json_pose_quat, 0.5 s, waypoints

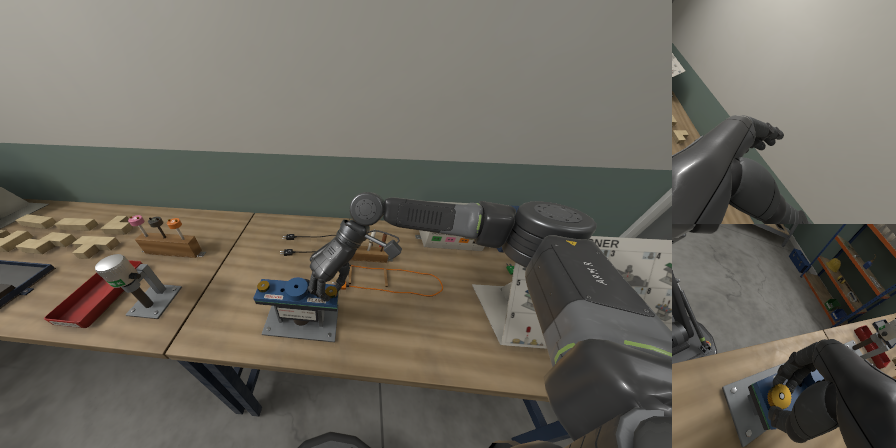R 395 -97 972, 0 -1 -100, -30 95 -1, 20, tips 14 29 124, 24 65 125, 6 64 125, -9 40 58, -21 40 53. L 332 184 1448, 70 -70 -8, -70 -68 -19, 96, tips 15 12 123, 21 -106 124, 4 -106 125, -13 -107 122, -28 -104 102. Base. Head -15 38. Camera 81 -22 1438, 75 -20 -63, -26 -97 0
{"right": {"position": [0.395, -0.097, 0.972], "rotation": [0.001, -0.151, 0.988, -0.004], "gripper": 0.020, "thumb": [0.014, 0.029, 0.124], "index": [0.024, 0.065, 0.125], "middle": [0.006, 0.064, 0.125], "ring": [-0.009, 0.040, 0.058], "little": [-0.021, 0.040, 0.053]}, "left": {"position": [0.332, 0.184, 1.448], "rotation": [0.197, 0.649, -0.347, 0.648], "gripper": 0.096, "thumb": [0.015, 0.012, 0.123], "index": [0.021, -0.106, 0.124], "middle": [0.004, -0.106, 0.125], "ring": [-0.013, -0.107, 0.122], "little": [-0.028, -0.104, 0.102]}, "base": [0.000, 0.000, 0.000], "head": [-0.262, 0.662]}

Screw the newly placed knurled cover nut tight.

{"right": {"position": [0.395, -0.098, 0.971], "rotation": [-0.001, 0.266, 0.964, -0.001], "gripper": 0.006, "thumb": [0.017, 0.045, 0.120], "index": [0.022, 0.057, 0.123], "middle": [0.006, 0.056, 0.122], "ring": [-0.010, 0.043, 0.056], "little": [-0.021, 0.042, 0.051]}, "left": {"rotation": [0.196, 0.649, -0.347, 0.649]}, "base": [0.000, 0.000, -0.001]}
